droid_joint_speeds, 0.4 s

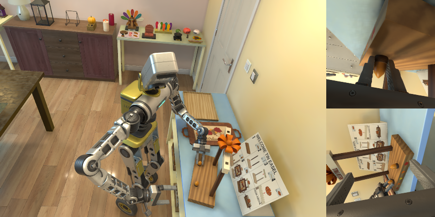R joints 84 94 -137 112 47 36 -85, 366 -318 159, 75 62 -23, -10 -24 -97, 110. L joints 8 22 -28 102 -125 57 136, 419 38 54, 31 -71 -64, 92 40 1, 24. Torso joints 469. Base. Camera 498 -866 1233, -30 69 -66, 88 47 10

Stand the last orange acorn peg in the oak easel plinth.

[0.00, 0.01, 0.00, 0.01, -0.01, 0.00, 0.00, 0.00, -0.02, 0.02, 0.02, 0.06, 0.03, 0.00, 0.00, 0.64, 0.000, 0.000, 0.000, 0.000]
